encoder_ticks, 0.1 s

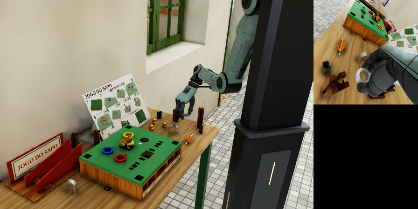R joints 2 15 71 33 -102 -114, 494 87 80, 1 -1 -100, -41 91 -1, 43, tips 19 24 149, 30 86 150, 8 85 150, -14 52 67. Torso joints 834. Base. Camera -943 705 857, 87 -27 -42, -28 -96 4
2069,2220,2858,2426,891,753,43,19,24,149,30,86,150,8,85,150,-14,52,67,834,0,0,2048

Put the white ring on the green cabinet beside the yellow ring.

2034,2165,2986,2454,866,860,28,21,50,143,29,72,147,7,73,146,-14,52,68,834,0,0,2048
